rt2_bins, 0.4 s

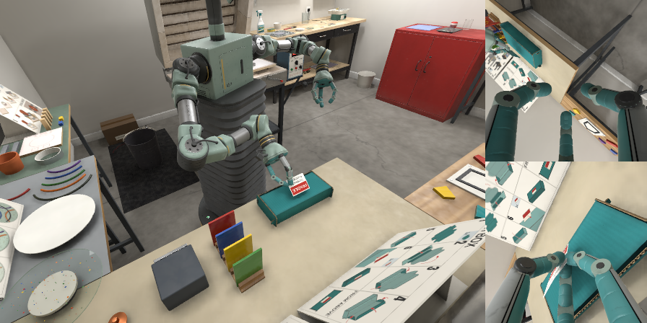R 538 -235 969, 76 -31 -57, -53 20 -82, 0, tips 0 -10 146, 6 2 146, -6 2 146. L 424 260 1048, 43 -61 -67, -38 55 -75, 47, tips 0 32 146, 28 -16 146, -27 -16 146. Base. Camera 822 -765 1549, -53 57 -63, 77 64 -7

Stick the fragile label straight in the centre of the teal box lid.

0 130 126 115 141 159 129 255 128 128 128 128 128 128 128 128 128 128 128 128 128 128 128 171 128 128 128 128 128 128 128 128 128 128 128 128
